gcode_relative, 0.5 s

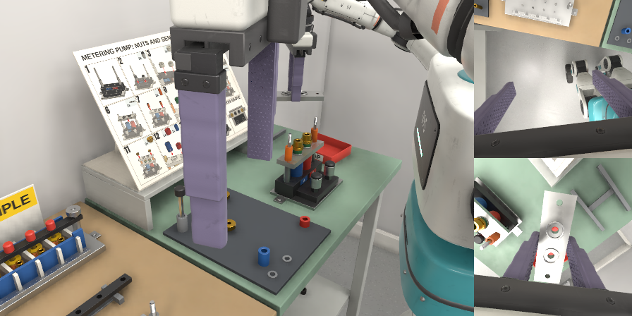R 416 -448 184, 0 0 -100, 35 -94 0, 45. L 330 319 366, 0 0 -100, 0 -100 0, 128. Base. Camera 240 609 549, 27 -84 -47, -95 -31 0

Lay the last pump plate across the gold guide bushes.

T1 G91 G1 X-33.4 Y52.2 Z15.4 A-0.2 B-0.2 C19.5 S35.4
